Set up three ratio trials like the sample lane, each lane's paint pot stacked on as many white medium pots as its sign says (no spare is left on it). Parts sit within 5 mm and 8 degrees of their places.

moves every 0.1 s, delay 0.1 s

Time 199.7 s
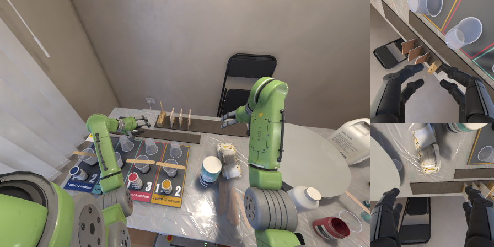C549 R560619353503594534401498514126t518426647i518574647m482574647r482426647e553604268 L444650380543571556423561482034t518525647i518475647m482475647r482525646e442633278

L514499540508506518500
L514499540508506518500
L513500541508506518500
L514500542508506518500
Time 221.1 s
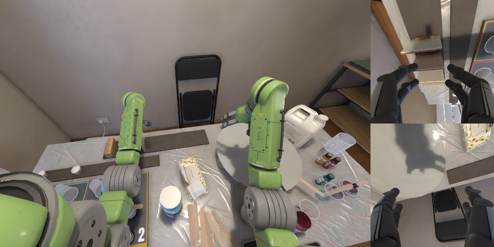C549 R560619353503594534401498514126t518426647i518574647m482574647r482426647e553604268 L428656367466594502500503400063t518540647i518461647m482461647r482539647e450614289

L529508515497493518500t500517500i500482499m500482500r500518499
L526515513498493517500t500516500i500482499m500482500r500518499
L520522510498493517500t500513499i500486499m500486499r500514499
L514527507498494517500i500492500m500492500
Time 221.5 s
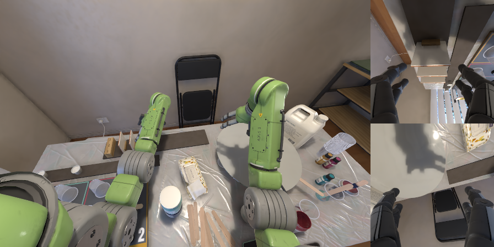C549 R560619352503594534401498514126t518426647i518574647m482574647r482426647e553604268 L438660373443582494510499401108t519562647i518438647m482438647r482562647e460610299

L508525504499496513500t500503500m500497500r500503500
L504518501500498509500
L501509498
L500502498
